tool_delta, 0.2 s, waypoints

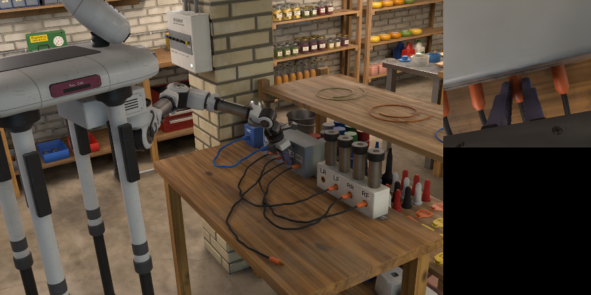R 216 806 1797, 35 91 20, 45 2 -89, 15. Base. Camera 858, -2 38 93, 100 6 0

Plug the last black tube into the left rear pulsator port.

R500500500500500500520 B500500500
